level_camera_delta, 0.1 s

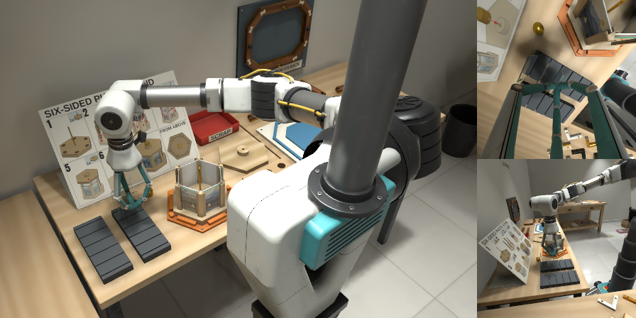R -258 842 803, 1 100 -2, 60 -3 -80, 0, tips 0 -6 198, 4 3 198, -4 3 198. Camera 937, 2 64 77, 100 -3 0

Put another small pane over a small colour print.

R500477501500496501515t500515494i482488491m518489491
